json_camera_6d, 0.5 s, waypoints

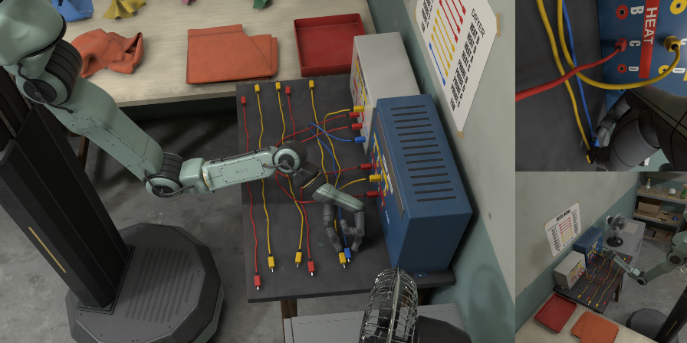R 221 182 1344, 8 100 6, 100 -8 -1, 8, tips 18 37 149, 21 76 151, 8 53 89, -13 48 80. Base. Camera 1222, -7 -59 -80
{"arm": {"position": [0.221, 0.182, 1.344], "rotation": [0.010, -0.058, 0.998, 0.997, -0.079, -0.015], "gripper": 0.008, "thumb": [0.018, 0.037, 0.149], "index": [0.021, 0.076, 0.151], "middle": [0.008, 0.053, 0.089], "ring": [-0.013, 0.048, 0.080]}, "base": [0.000, 0.000, 0.000]}

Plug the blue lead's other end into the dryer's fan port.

{"arm": {"position": [0.222, 0.195, 1.343], "rotation": [0.009, -0.060, 0.998, 0.997, -0.079, -0.014], "gripper": 0.008, "thumb": [0.021, 0.037, 0.148], "index": [0.020, 0.076, 0.150], "middle": [0.008, 0.053, 0.089], "ring": [-0.014, 0.048, 0.080]}, "base": [0.000, 0.000, 0.000]}
